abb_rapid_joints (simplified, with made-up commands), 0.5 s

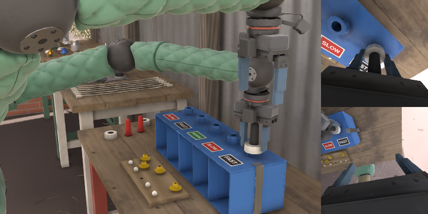R joints -23 133 32 96 128 -88 26, 721 -439 399, 0 0 -100, 0 -100 0, 110. L joints 105 -2 -97 64 106 -89 92, 849 -252 186, 0 1 -100, 45 -89 -1, 52. Torso joints 478. Base. Camera 237 -1101 611, 35 89 -29, 93 -37 -2
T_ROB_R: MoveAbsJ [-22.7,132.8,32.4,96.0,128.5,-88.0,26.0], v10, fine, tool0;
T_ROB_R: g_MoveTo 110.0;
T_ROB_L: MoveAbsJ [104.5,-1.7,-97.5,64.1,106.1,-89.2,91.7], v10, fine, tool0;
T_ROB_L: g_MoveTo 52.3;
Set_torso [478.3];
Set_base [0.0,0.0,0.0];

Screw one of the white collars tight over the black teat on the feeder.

T_ROB_R: MoveAbsJ [-22.8,132.8,32.4,95.8,128.5,-88.1,25.9], v10, fine, tool0;
T_ROB_L: MoveAbsJ [102.4,-1.6,-94.3,64.1,102.6,-91.1,34.0], v30, fine, tool0;
T_ROB_L: g_MoveTo 42.5;
Set_torso [477.1];
Set_base [0.1,0.0,0.0];
